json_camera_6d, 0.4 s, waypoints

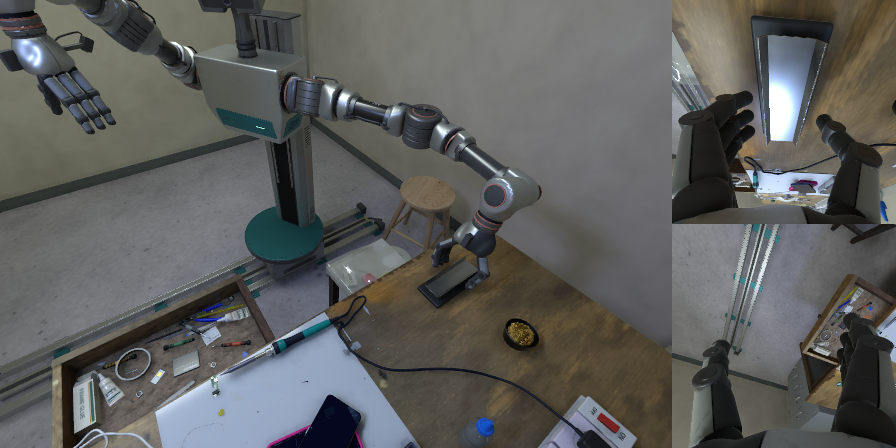R -550 -232 641, -1 72 69, 89 32 -32, 126, tips 0 -75 145, 23 74 147, 0 74 147, -23 74 147. L 307 122 780, -23 79 57, 55 59 -59, 74, tips 0 48 145, 23 -43 147, 0 -43 147, -23 -43 147. Base. Camera 1437, 1 -72 -69
{"right": {"position": [-0.550, -0.232, 0.641], "rotation": [0.455, -0.612, 0.646, 0.890, 0.321, -0.323], "gripper": 0.126, "thumb": [0.000, -0.075, 0.145], "index": [0.023, 0.074, 0.147], "middle": [0.000, 0.074, 0.147], "ring": [-0.023, 0.074, 0.147]}, "left": {"position": [0.307, 0.122, 0.780], "rotation": [0.802, -0.176, 0.570, 0.551, 0.586, -0.594], "gripper": 0.074, "thumb": [0.000, 0.048, 0.145], "index": [0.023, -0.043, 0.147], "middle": [0.000, -0.043, 0.147], "ring": [-0.023, -0.043, 0.147]}, "base": [0.000, 0.000, 0.000]}

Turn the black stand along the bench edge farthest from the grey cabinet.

{"right": {"position": [-0.550, -0.232, 0.641], "rotation": [0.455, -0.613, 0.646, 0.890, 0.321, -0.323], "gripper": 0.126, "thumb": [0.000, -0.075, 0.145], "index": [0.023, 0.074, 0.147], "middle": [0.000, 0.074, 0.147], "ring": [-0.023, 0.074, 0.147]}, "left": {"position": [0.305, 0.131, 0.786], "rotation": [0.802, -0.174, 0.572, 0.551, 0.584, -0.596], "gripper": 0.069, "thumb": [0.000, 0.045, 0.145], "index": [0.023, -0.043, 0.147], "middle": [0.000, -0.043, 0.147], "ring": [-0.023, -0.043, 0.147]}, "base": [0.000, 0.000, 0.000]}
